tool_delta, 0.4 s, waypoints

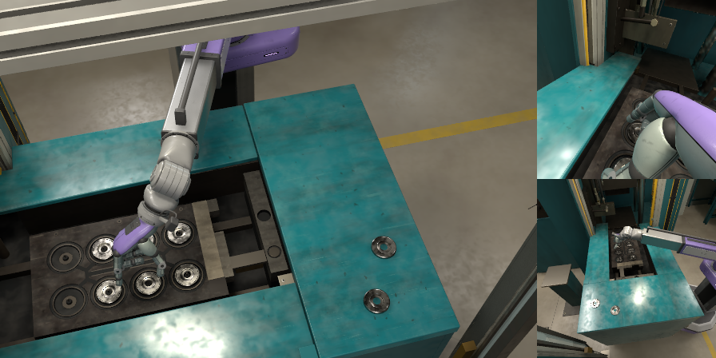R -268 1277 640, 14 89 -44, -97 2 -26, 46, tips 15 3 122, 15 91 122, 6 36 86, -9 31 73, -18 32 66. Base. Camera 1475, 1 82 57, 100 -1 0

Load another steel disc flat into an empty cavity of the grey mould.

R542358520512500477501t500500500i500502500m500500500r500501504l501500503 B500500500
